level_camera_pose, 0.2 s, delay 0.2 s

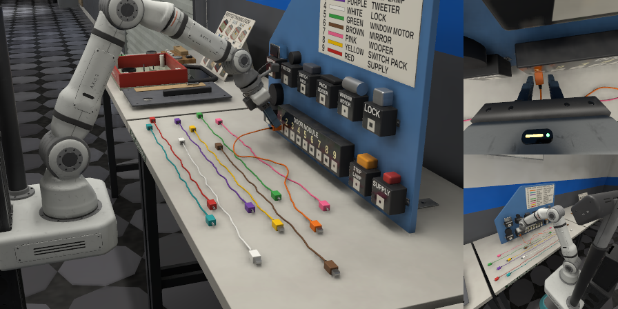R 123 520 1719, 51 85 13, 27 -1 -96, 30. Base. Camera 604, 0 34 94, 100 1 0
R531630680551585513527499404030 B500500500

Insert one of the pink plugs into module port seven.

R533626662552586500500500400030
